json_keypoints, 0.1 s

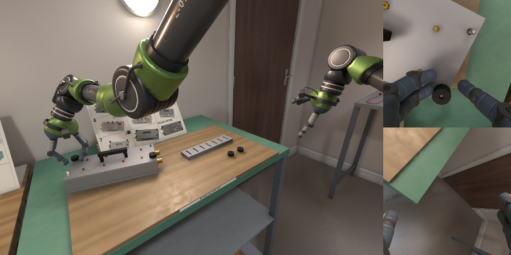R 394 -221 146, 67 -7 -74, 62 -48 62, 126, tips 0 -75 146, 12 74 147, -12 74 147. L 594 596 89, 0 0 -100, -23 97 0, 29, tips 0 23 145, 12 -22 147, -12 -25 147. Base. Camera -71 411 404, 86 -34 -38, -39 -92 -6
{"right": {"points": [313.2, -212.2, 234.2, 348.3, -185.7, 100.7, 439.6, -255.7, 190.8], "thumb": [0.0, -74.8, 145.6], "index": [11.5, 73.7, 146.7], "middle": [-11.5, 73.7, 146.7]}, "left": {"points": [593.8, 596.1, 209.3, 588.2, 620.0, 89.3, 599.6, 572.4, 89.3], "thumb": [0.0, 22.6, 145.4], "index": [11.5, -21.9, 146.7], "middle": [-11.5, -25.1, 147.4]}, "base": [0.0, 0.0, 0.000]}

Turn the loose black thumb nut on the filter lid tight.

{"right": {"points": [312.8, -211.9, 234.3, 348.0, -185.4, 100.9, 439.2, -255.3, 191.0], "index": [11.5, 73.6, 146.8], "middle": [-11.5, 73.6, 146.8]}, "left": {"points": [613.2, 582.3, 209.4, 607.6, 604.7, 89.4, 618.1, 559.7, 89.4], "thumb": [0.0, 22.1, 145.5], "index": [11.5, -20.3, 146.1], "middle": [-11.5, -20.1, 146.4]}, "base": [-0.2, 0.0, 0.001]}
